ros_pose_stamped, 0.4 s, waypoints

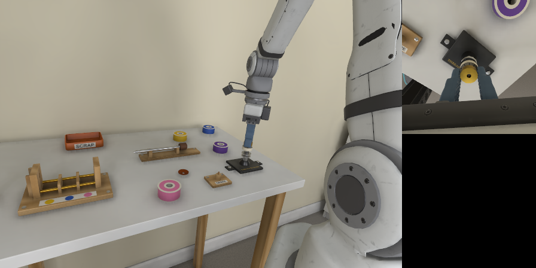R 326 -344 86, 0 0 -100, 20 -98 0, 26. Base. Camera 150 290 324, 45 -83 -34, -86 -50 9
pose: {position: {x: 0.3259, y: -0.3438, z: 0.0857}, orientation: {x: 0.995, y: 0.101, z: 0.001, w: 0.001}}
gripper: {position: 0.0255}
base: {forward: 0.0000, left: 0.0000, turn_left: 0.000}

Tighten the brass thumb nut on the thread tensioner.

pose: {position: {x: 0.3269, y: -0.3442, z: 0.0857}, orientation: {x: 0.946, y: -0.323, z: 0.001, w: 0.001}}
gripper: {position: 0.0000}
